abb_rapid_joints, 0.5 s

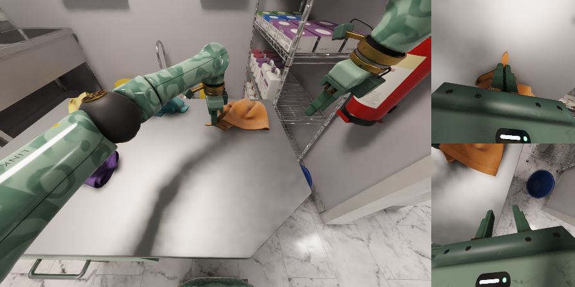R joints 126 59 -89 110 -115 109 -12, 535 -262 995, 23 13 -96, 49 -87 0, 39. L joints 103 -5 -79 41 119 -117 3, 653 6 856, -1 0 -100, 99 15 -1, 3. Torso joints 180. Base. Head 0 48. Camera 220 0 1209, 67 0 -74, 0 -100 0
T_ROB_R: MoveAbsJ [126.2,58.8,-88.6,109.6,-114.9,108.7,-12.3], vmax, fine, tool0;
T_ROB_R: g_MoveTo 39.0;
T_ROB_L: MoveAbsJ [103.3,-4.8,-79.2,40.6,118.9,-117.0,2.5], vmax, fine, tool0;
T_ROB_L: g_MoveTo 3.4;
Set_torso [179.8];
Set_base [0.0,0.0,0.0];
Set_head [-0.1,48.1];

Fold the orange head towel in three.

T_ROB_L: MoveAbsJ [108.6,-9.8,-78.5,33.8,124.3,-127.6,1.4], vmax, fine, tool0;
T_ROB_L: g_MoveTo 1.3;
Set_head [-0.2,48.0];
